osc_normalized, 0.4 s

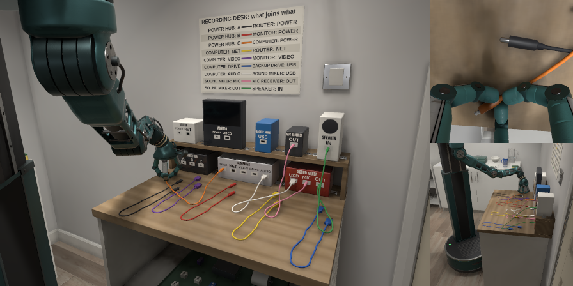R 204 577 0, 0 4 -100, -91 -41 -2, 7, tips 0 -12 137, 9 5 135, -11 6 137. Base. Camera 213 -501 430, 17 95 -26, 98 -18 -2

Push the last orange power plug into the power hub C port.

[0.003, 0.008, -0.004, 0.345, -0.035, 0.001, 1.00, 0.000, 0.006, -0.006, -0.006, -0.006, -0.006, 0.007, -0.004, -0.001, 0.000, 0.000, 0.000]
